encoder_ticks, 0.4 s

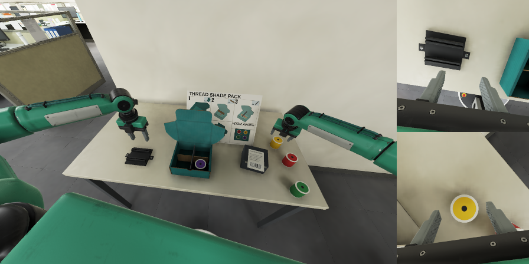R joints 80 42 -93 83 64 -71 69, 731 -309 95, 33 -14 -93, -39 -92 0, 78. L joints 89 76 -94 120 87 -85 51, 470 393 173, 0 0 -100, 12 -99 0, 59. Torso joints 659. Base. Head 14 46. Camera 133 20 650, 67 17 -72, 24 -97 0
2956,2532,989,2993,2772,1241,2838,78,3057,2911,976,3410,3036,1077,2627,59,659,0,0,2048,2207,2573

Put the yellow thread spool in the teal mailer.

2944,2531,988,2989,2760,1253,2847,78,3057,2911,976,3409,3036,1076,2627,60,659,0,0,2048,2207,2573
